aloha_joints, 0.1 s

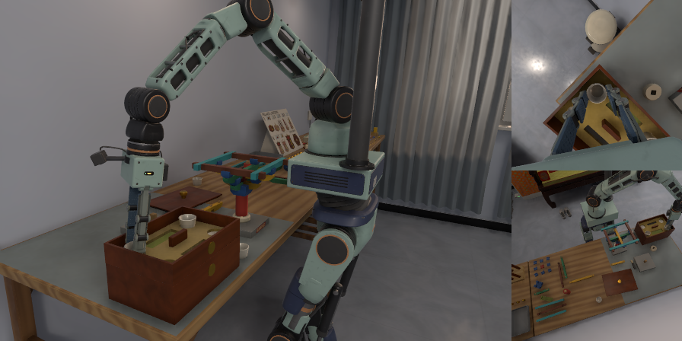R joints -55 48 16 86 -19 41 18, 284 548 938, 7 12 -99, 87 -50 0, 43. Torso joints 429. Base. Camera -245 1054 1273, 43 -87 -25, -89 -45 3
[-0.957, 0.833, 0.276, 1.498, -0.327, 0.717, 0.318, 0.31, 0.429, 0.000, 0.000, 0.000]

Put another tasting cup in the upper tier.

[-0.965, 0.843, 0.271, 1.485, -0.330, 0.730, 0.322, 0.38, 0.428, 0.000, 0.000, 0.000]
